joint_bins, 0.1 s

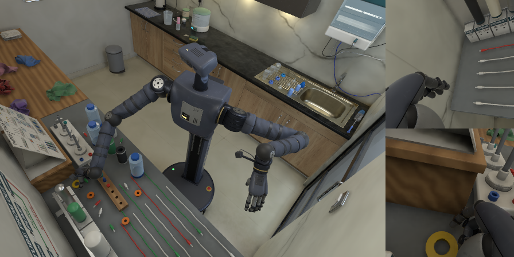R joints 54 35 -79 56 28 -84 159, 613 -446 864, 41 -20 -89, -44 -90 0, 46, tips 15 5 125, 15 88 126, 6 43 75, -10 40 66, -22 39 60. L joints 107 107 -86 137 74 -84 49, 361 429 1211, 0 0 -100, -94 -34 0, 96, tips 15 12 123, 21 -106 124, 4 -106 125, -13 -107 122, -28 -104 102. Torso joints 827. Base. Camera 883 335 2079, -62 -25 -74, -48 87 11

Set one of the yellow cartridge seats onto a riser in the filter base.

128 125 128 122 128 131 127 122 128 128 128 128 128 128 128 128 128 128 128 128 128 128 128 128 128 128 128 128 128 128 255 128 128 128 128 128 128 128 128 128 128 128 128 128 128 128 128 128 128 128
